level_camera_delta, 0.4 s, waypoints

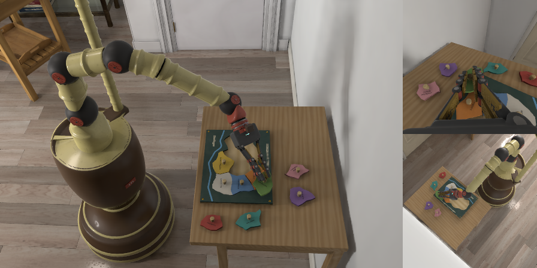R 128 1147 753, 37 55 -75, -89 -1 -45, 13. Camera 1239, -6 77 64, 100 8 0

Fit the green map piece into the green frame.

R469498546499553500487
